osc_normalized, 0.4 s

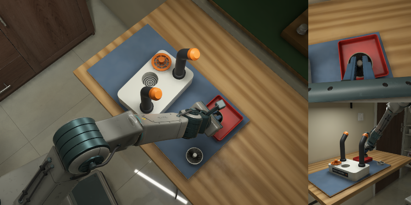R 736 40 97, 63 6 -77, 11 -99 1, 12. Camera 383 -154 1146, 17 30 -94, 87 -48 0

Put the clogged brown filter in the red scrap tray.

[0.118, -0.012, -0.032, 0.009, 0.004, 0.022, 1.00]
